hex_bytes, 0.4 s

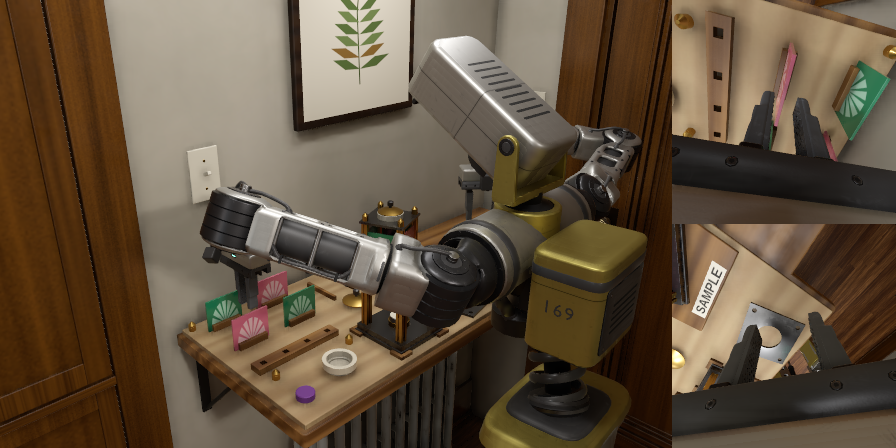R 336 518 1324, 0 100 0, 100 0 0, 48. L -190 587 1059, 0 100 0, -68 0 73, 21. Base. Camera 702, -1 37 93, 100 2 0

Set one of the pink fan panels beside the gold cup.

8008008008008008008F98037FE8448067FD7F1CFA800800800
